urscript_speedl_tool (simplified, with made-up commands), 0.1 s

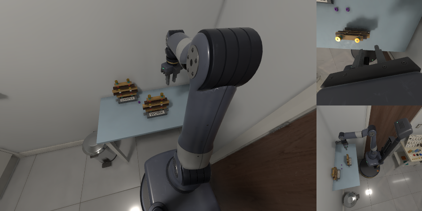R 72 437 508, 0 100 0, 83 0 55, 34. Base. Head -14 53. Camera 719, 0 79 61, 100 0 0

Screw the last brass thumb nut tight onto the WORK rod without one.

halt
